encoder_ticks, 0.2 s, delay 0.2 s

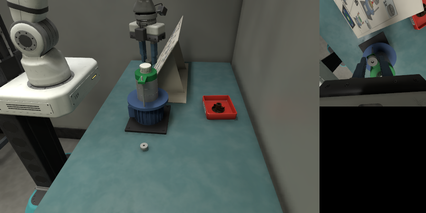R joints -6 10 130 0 40 120, 434 42 216, 1 0 -100, 92 -40 1, 32. Torso joints 496. Base. Camera 581 -628 491, -14 81 -57, 99 15 -3
1975,2157,3522,2048,2508,3412,32,496,0,0,2048

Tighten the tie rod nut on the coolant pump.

1975,2159,3520,2047,2511,2805,32,496,0,0,2048
